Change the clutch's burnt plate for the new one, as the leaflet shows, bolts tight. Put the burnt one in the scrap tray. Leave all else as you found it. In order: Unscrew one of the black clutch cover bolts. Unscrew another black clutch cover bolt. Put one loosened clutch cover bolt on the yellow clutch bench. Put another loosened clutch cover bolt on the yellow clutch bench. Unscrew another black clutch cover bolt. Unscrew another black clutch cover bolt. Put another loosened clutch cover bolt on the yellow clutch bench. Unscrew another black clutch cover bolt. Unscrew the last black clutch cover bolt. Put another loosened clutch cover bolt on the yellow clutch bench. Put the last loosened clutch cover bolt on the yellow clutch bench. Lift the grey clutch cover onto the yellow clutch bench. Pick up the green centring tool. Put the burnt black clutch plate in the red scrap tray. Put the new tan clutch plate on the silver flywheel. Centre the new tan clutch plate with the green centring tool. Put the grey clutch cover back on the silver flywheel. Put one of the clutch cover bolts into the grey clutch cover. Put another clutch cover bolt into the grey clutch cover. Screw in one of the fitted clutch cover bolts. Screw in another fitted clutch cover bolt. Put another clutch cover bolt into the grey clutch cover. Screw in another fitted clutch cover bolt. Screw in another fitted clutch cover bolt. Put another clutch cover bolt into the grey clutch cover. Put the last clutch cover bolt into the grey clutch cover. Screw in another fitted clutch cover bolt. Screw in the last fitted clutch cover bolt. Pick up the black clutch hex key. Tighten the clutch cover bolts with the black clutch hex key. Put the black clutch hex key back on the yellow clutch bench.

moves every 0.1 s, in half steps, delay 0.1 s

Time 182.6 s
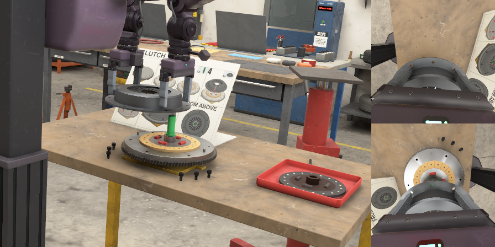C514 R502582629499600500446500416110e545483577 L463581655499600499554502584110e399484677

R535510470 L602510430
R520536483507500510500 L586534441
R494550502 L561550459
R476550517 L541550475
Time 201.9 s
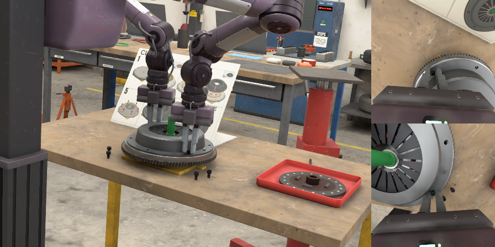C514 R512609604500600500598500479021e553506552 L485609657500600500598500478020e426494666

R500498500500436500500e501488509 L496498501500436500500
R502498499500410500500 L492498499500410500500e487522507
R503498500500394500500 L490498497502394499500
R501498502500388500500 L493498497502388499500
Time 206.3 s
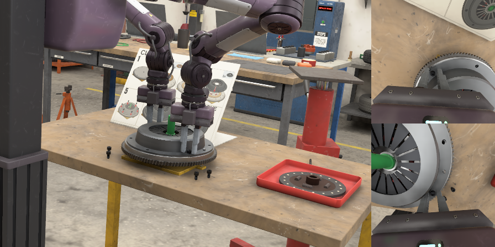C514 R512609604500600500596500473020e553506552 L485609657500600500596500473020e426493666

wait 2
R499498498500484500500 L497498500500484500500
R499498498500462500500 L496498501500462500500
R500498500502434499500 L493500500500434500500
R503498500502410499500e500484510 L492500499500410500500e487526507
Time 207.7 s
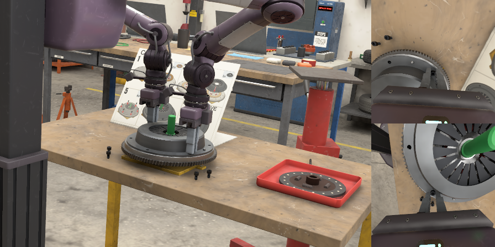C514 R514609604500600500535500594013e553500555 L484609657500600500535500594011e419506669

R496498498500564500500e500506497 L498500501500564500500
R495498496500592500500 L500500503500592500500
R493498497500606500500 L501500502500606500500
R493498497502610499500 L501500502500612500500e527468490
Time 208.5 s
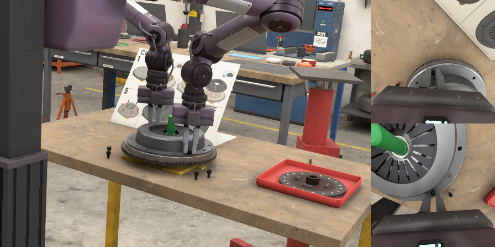C514 R512609603500600500600500495012e553505552 L485609657500600500600500495010e425496667

R498498501500506500500 L497500500502508499500
R500498500502470499500 L496498501500470500500
R499500498502436499500 L494498499500436500500e495518503
R502500499500410500500 L493498497500410500500
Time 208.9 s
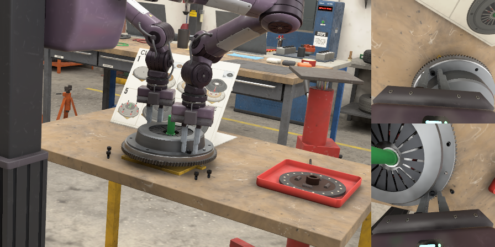C514 R512609604500600500600500493020e553505552 L485609658500600500600500493020e425496667

R503498500500394500500 L492500499500394500500
R501498502500388500500 L492500499500388500500e480536507
R501498502500392500500e499482516 L493498497502390499500
R502498503499402498480 L495498496502400499480
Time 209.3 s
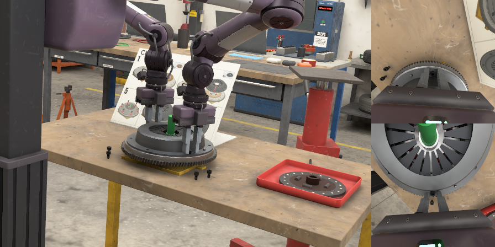C514 R513609604500600500574500568020e553501554 L484609657500600500574500568020e420503669

R500498503500424500500 L497500495500426500500
R498500501500454500500 L496500498500456500500
R499498498500494500500 L496498498500494500500
R499498498500530500500 L497498500500528500500
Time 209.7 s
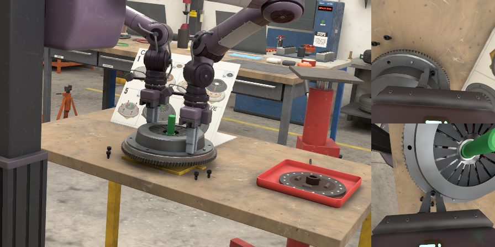C514 R514609605500600500535500594011e553500555 L484609657500600500535500594019e419507669

R498500497500564500500 L501498502500564500500e515478497
R497500495502590499500 L501498502500592500500
R495500496500606500500e499512496 L501498502500606500500
R493500497500612500500 L503498500500610500500
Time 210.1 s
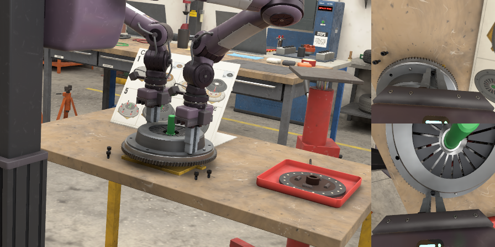C514 R513609604500600500571500570011e553502553 L484609657500600500572500570012e421503669

R493500497500610500500 L503498500500608500500e526466489
R493500497500600500510 L502498499500600500510
R494498499500576500500 L502498499500576500508
R494498499500544500500 L499498498500544500500
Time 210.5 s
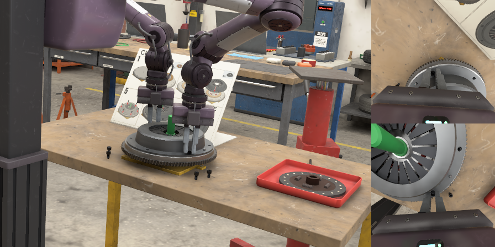C514 R512609604500600500600500495011e553505552 L485609658500600500600500495012e425495667

R497498500500506500500 L499498498500506500500
R499498498500472500500 L497498500500472500500
R502500499500436500500 L493498500500436500500
R501498502500410500500 L490500500500408500500e486528508
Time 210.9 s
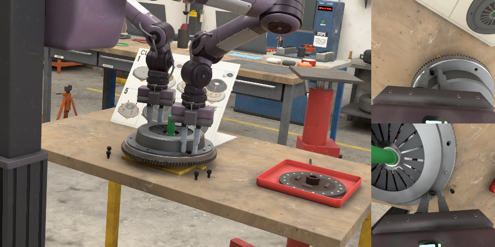C514 R512609604500600500599500486021e553505552 L485609657500600500599500486020e426495666

R501498502499394498500e502482516 L492500499500394500500e485530506
R501498502499388498500 L493498497500390500500
R502498503500390500500 L493498497500390500500
R501500502500400500480 L493500497500400500480
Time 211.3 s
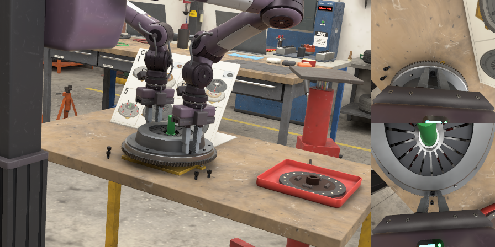C514 R513609604500600500580500559021e553502554 L484609657500600500581500559020e421502668

R501498502500426500500 L497498495500426500500
R498498501500456500500e500488510 L498498497500456500500e502508499
R497498500500494500500 L497500500500494500500
R497498500500528500500 L498500501502530499500
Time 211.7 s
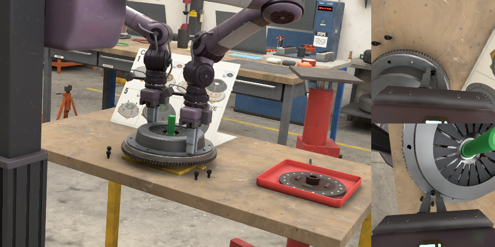C514 R514609604500600500535500594012e553500556 L484609657500600500535500594012e419507669

R496498498500564500500 L498500501502564499500
R495498496500590500500 L500500503500590500500
R493498497502606499500 L501500502500606500500e526466491
R493498497502612499500 L501500502500610500500
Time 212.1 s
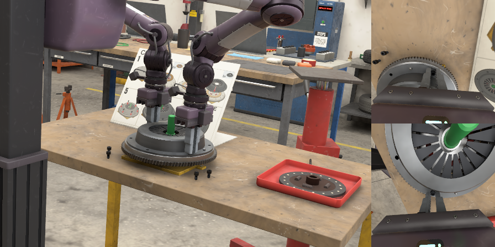C514 R513609604500600500572500570012e553502554 L484609657500600500572500570012e420503669

R492498499500608500500 L501500502500608500500
R493498500500600500510 L503500500500600500510
R494498502500576500508e500508500 L500500500502576499508
R496498501502548499500 L500500500502548499500
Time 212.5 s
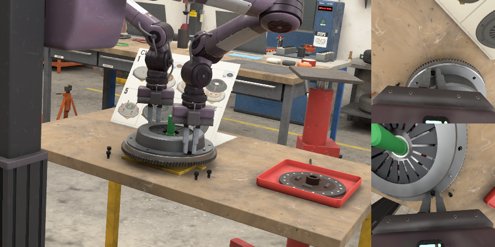C514 R512609603500600499599500488012e553506552 L485609657500600500599500488012e425495666

R497498502502524499500 L500500500500522500500
R497500500 L498500501500506500500
hold
L497498500
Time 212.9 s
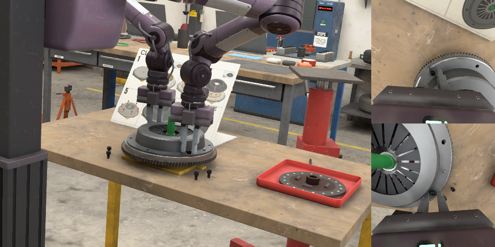C514 R512609604500600500596500473020e553506552 L485609657500600500596500473020e426494666

hold
hold
R499500498500482500500 L497498500500484500500
R499500498500462500500 L494498499500462500500
R500498500500436500500 L493498500500434500500e493518505
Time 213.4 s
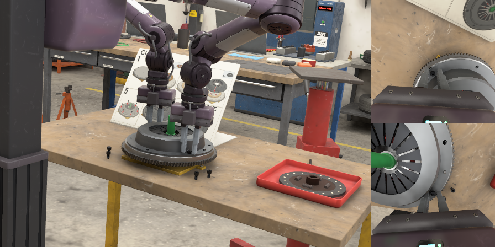C514 R512609604500600500598500478020e553506552 L485609657500600500597500478020e426495666

R500498500500410500500 L493498497500410500500
R503498500500394500500 L493500497500396500500
R504498502500388500500e500480514 L492500499500388500500
R502498503500392500500 L493498497500390500500
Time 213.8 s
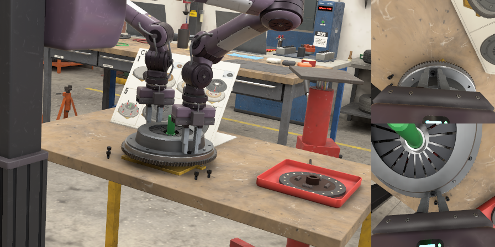C514 R513609604500600500591500541020e553504553 L484609657500600500592500540020e422500668

R501498502500402500480 L494500495500402500480e493528500
R500498500500424500500 L495500493500426500500
R500498500500454500500 L498498497500454500500
R497500500500494500500 L497498500500492500500
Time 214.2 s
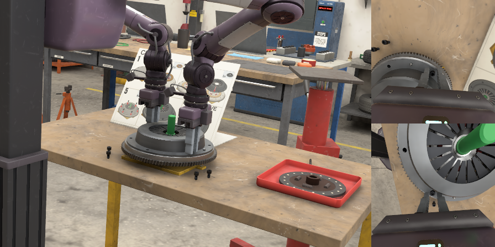C514 R514609605500600500541500591020e553500555 L484609657500600500541500591016e419506669

R497500500500528497500 L498500501500530500500
R496500498502564499500 L498500501500566500500
R495500496500592500500 L500500503500590500500e517472496
R493500497500608500500 L501500502500606500500
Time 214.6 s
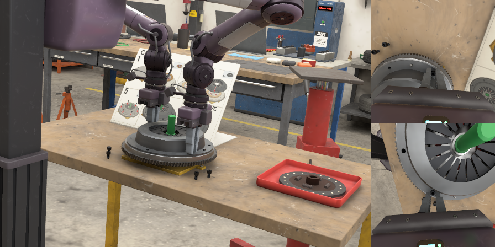C514 R514609604500600500556500583012e553501554 L484609657500600500557500582010e419505669

R492500499500612500500e501514494 L501500502500612500500
R492500499500608500500 L503500500500608500500
R493500500500600500510 L503500500500598500510e525470487
R494500502500576500508 L502500499500574500500
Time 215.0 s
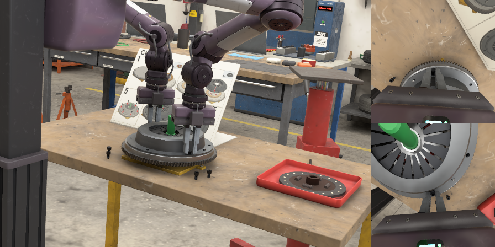C514 R513609603500600500599500514012e553505553 L485609657500600500599500513010e424498667

R496500501500546500500 L500500500500546500500
R497500500500506500500 L497500500500508500500
R500498500502470499500 L497500500502470499500
R500498500502436499500e500488507 L494500499502434499500
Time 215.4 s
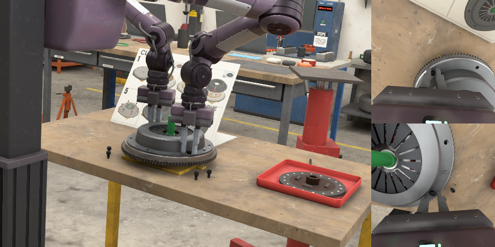C514 R512609604500600500598500479020e553506552 L485609657499600500598501478019e426494666

R502498499500410500500 L493498500500408500500
R503498500500396500500 L492498499500394500500
R502498503500390500500e500482514 L490498497500390500500e482532506
R501498502500390500500 L492498496500392500500e485528503
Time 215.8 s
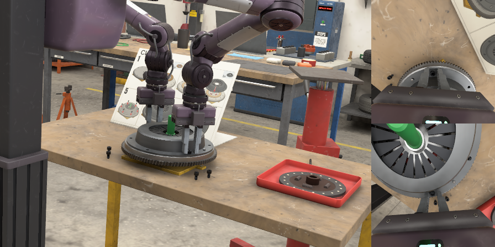C514 R513609604500600500587500550020e553502554 L484609657500600500586500550020e421502668

R501498502499400498480 L495500496500400500480e488530501
R501498502499426498500 L498500497500424500500
R498498501500454500500 L496498498502454499500
R497498500500492500500 L496498498502494499500
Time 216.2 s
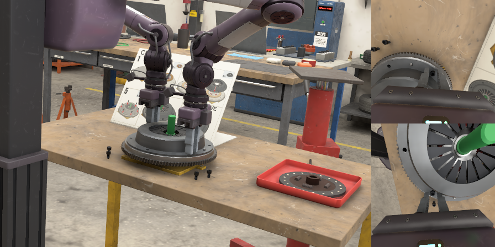C514 R514609604500600500538500593012e553500556 L484609657500600500537500593020e419507669

R497500500500530500500 L497500500500530500500
R496500498500564500500 L500500503498564501500
R495500496500590500500 L501500502500590500500e517472496
R495500496500606500500 L501500502500606500500
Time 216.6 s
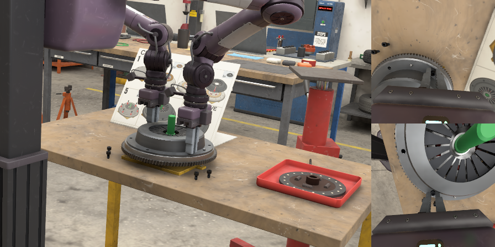C514 R514609604500600500557500582011e553501555 L484609657500600500557500582012e420505669

R493500497500612500500e498514497 L501500502500612500500
R492500499502608499500 L503500500500608500500
R493500500502600499510 L503500500500600500510
R493500500500576500500 L502500499500576500508e519478489
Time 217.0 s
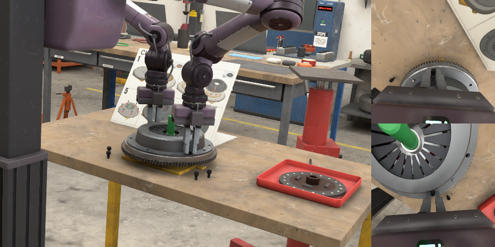C514 R512609604500600500600500505011e553505552 L485609657500600500600500504012e425497667

R496500501500546500500 L500500500500544500500
R497500500500506500500 L497500500500506500500
R500500500500470500500 L496498501500472500500
R500498500500436500500 L494498499502436499500
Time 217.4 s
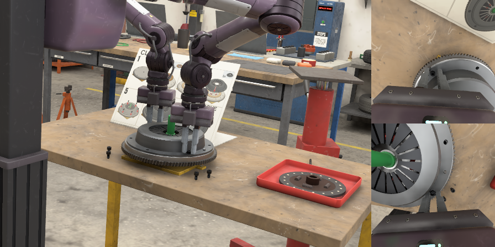C514 R512609604500600500598500478021e553506552 L485609657499600500598501478020e426495666

R500496500500410500500e501482509 L493498497502408499500e484526509
R502498499500394500500 L492498499500394500500
R503498500500388500500 L492498499500390500500
R502498503500392500500 L494500495500392500500
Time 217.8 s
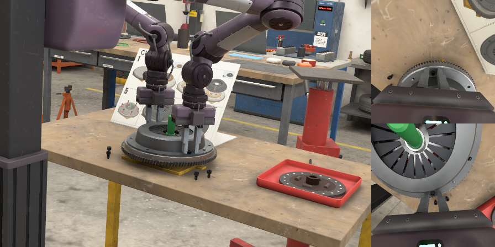C514 R513609604500600500591500541021e553503553 L484609657500600500591500541020e422500668

R502500503500400500480e499482516 L495500496500400500480e488528501
R500500503500424500500 L495500496500424500500
R498498501500454500500 L496498498500454500500
R497498500500494500500 L498498497500494500500
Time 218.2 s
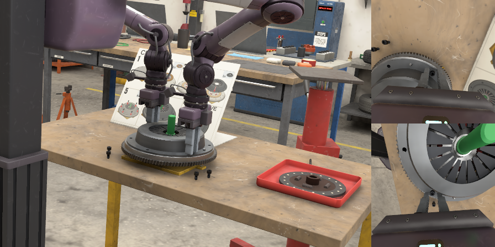C514 R514609604500600500537500593013e553500556 L484609657499600500537500593020e419507669

R497498500502530499500 L498498501502530499500
R496498498502564499500 L500498503500564500500
R495498496500590500500 L501498502500590500500e517472496
R495498496500606500500 L501498502499606498500
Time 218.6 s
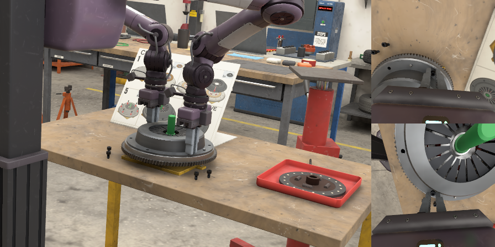C514 R513609604500600500564500576012e553502554 L484609657499600500564500576012e421504668

R493498497500612500500 L501498502500612500500
R493498497500610500500e499512496 L503498500500608500500e525466490
R493498500500598500510 L503498500500598500510
R494498499500574500508 L502498499500574500508
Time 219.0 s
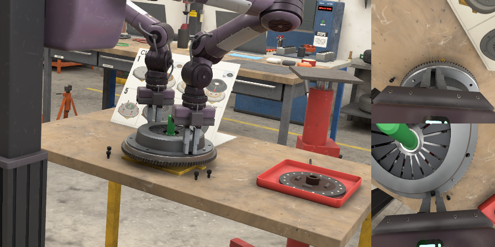C514 R513609604500600500599500513012e553505553 L485609657499600500599501514012e424498667

R496498501502548499500 L500498500500548500500
R496498501500524500500 L499498498500524500500
R497498500
hold
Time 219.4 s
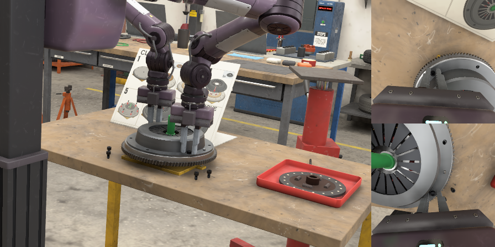C514 R512609604500600500596500473020e553506552 L485609657499600500596501473020e426495666

hold
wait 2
R499498498502484499500 L497500500502484499500
R499498498502462499500 L496500501502462499500
R500498500500434500500 L493498500499434498500e490518507
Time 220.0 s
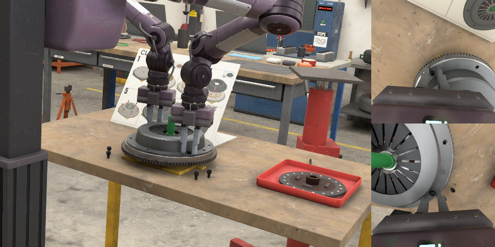C514 R512609604500600500598500482020e553506552 L485609657500600501598501482020e425496666

R501498502500410500500 L493498500499410498500
R503500500500396500500e501482512 L492498499500396500500
R503500500500390500500 L492500496500390500500
R502498503500392500500 L494500495500392500500
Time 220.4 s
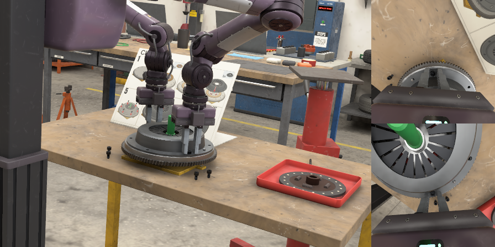C514 R513609604500600500587500550020e553502554 L484609657500600500587500550020e421502668

R501498502499400498480 L495500496500400500480e490528500
R500498503499424498500 L495498496500424500500
R498498501500454500500 L495498496500454500500
R497498500500492500500 L497498500500494500500
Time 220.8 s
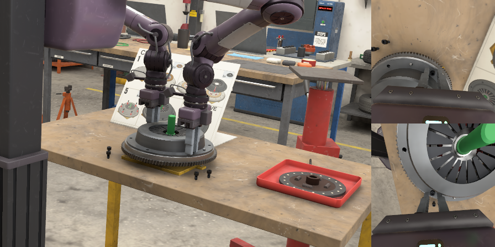C514 R514609605500600500541500591020e553500556 L484609657500600500541500591020e419506669

R497498500500530500500 L498498501500530500500
R496498498500564500500 L500498503500564500500
R495498496500590500500 L501498502500590500500
R495498496500606500500e500512493 L501500502500606500500e523466494
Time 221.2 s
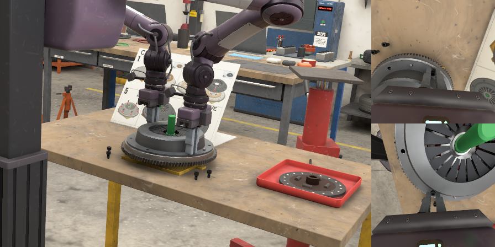C514 R514609604500600500557500582012e553502555 L484609657500600500557500582011e419505669

R493498497500612500500 L503500500500612500500
R493498497500610500500 L503500500500608500500
R493498500500600500510 L503500500500600500510
R493498500500574500508 L502500499500576500500
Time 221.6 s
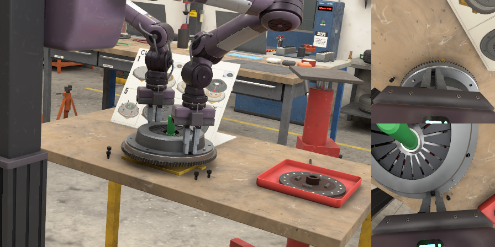C514 R513609604500600500599500514012e553505553 L485609657499600500599501514010e424498667

R496498501502546499500e501498502 L499500498499546498500e512484496
R497498500502508499500 L497500500499506498500
R499498498500470500500 L496500501502470499500
R500498500500436500500 L494498499502436499500
